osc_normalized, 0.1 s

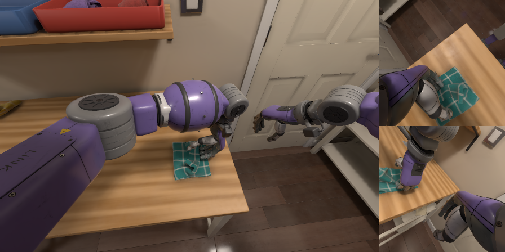R 465 -296 902, 0 0 -100, 87 50 0, 34, tips 15 23 124, 21 71 125, 4 72 125, -12 71 121. L 446 -64 855, 0 76 -65, 0 65 76, 56, tips 15 -11 125, 21 -82 125, 4 -83 125, -12 -83 121. Base. Head -6 49. Camera 161 -8 1320, 66 -7 -75, -10 -99 0

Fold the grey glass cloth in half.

[0.000, 0.000, 0.000, 0.000, 0.000, 0.000, 0.29, 0.000, 0.000, 0.000, 0.000, 0.000, 0.000, 0.000, 0.000, 0.000, 0.000, 0.000, 0.000, 0.001, 0.005, 0.007, -0.009, 0.000, 0.000, -0.17, 0.000, 0.000, 0.000, 0.000, 0.000, 0.000, 0.000, 0.000, 0.000, 0.000, 0.000, 0.000, 0.000, 0.000, 0.000, 0.000, 0.000]
